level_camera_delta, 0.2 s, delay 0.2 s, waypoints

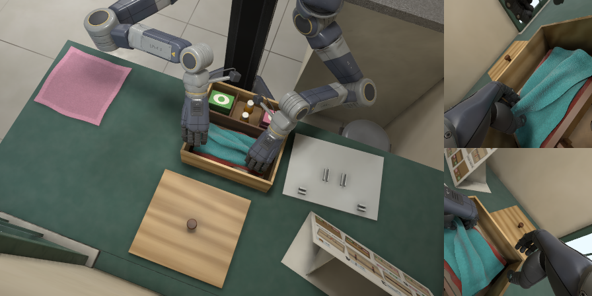R 1 965 422, 0 100 0, 1 0 -100, 47, tips 15 16 124, 21 78 125, 4 78 125, -13 78 122, -28 80 109. L 179 1080 384, 0 100 -3, 63 2 78, 21, tips 15 -31 124, 21 -66 126, 4 -66 125, -12 -62 122, -27 -63 110. Base. Camera 1130, 6 93 36, 100 -7 0

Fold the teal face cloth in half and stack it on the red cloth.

R499500500500500500499i500499500m500499501r500500500l500500500 L501488504510500497499t500499500i500501500m500501501r500501500l500501500 B500500500
